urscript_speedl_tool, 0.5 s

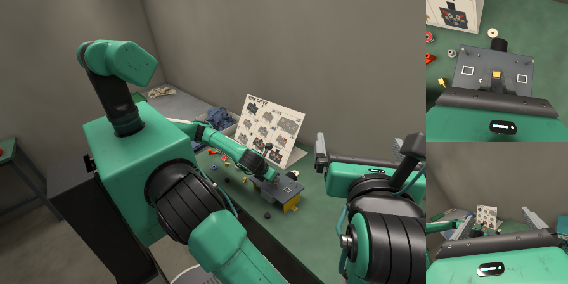R 208 274 331, 30 7 95, 95 8 -31, 110. L 138 734 738, 47 82 32, 56 1 -83, 23. Base. Camera 851, -10 56 82, 98 18 0

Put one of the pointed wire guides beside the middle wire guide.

speedl(in_tool([0.000, 0.000, 0.000, 0.00, 0.00, 0.00]), a=5) # right
rq_move(0) # right
speedl(in_tool([0.039, -0.117, -0.088, -0.13, 0.05, 0.16]), a=5) # left
rq_move(167) # left
set_base([0.000, 0.000, 0.000])
